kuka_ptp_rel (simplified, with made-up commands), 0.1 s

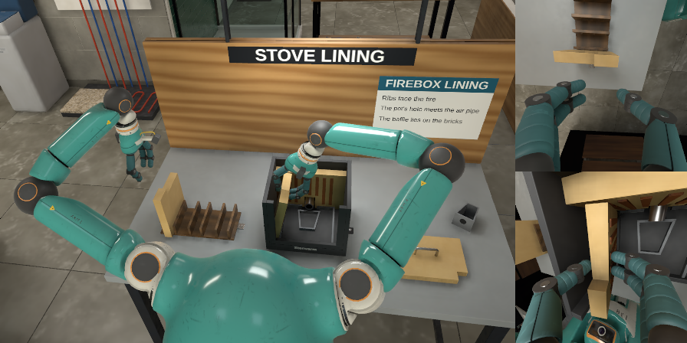R joints 139 67 -97 112 128 -59 156, 430 -34 179, 1 42 -91, 0 -91 -42, 27, tips 0 -22 145, 12 22 146, -12 22 146. L joints 149 102 -97 106 -62 110 -143, 385 379 267, 1 0 -100, -100 0 -1, 43, tips 0 31 145, 12 -30 146, -12 -30 146. Torso joints 424. Base. Camera -442 -158 1038, 73 17 -66, 17 -98 -7

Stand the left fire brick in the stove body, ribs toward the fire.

R: PTP_REL {A1 -1.83, A2 1.40, A3 1.15, A4 0.41, A5 1.34, A6 1.89, A7 -1.76}
R: GRIP(25.0)
L: GRIP(43.6)
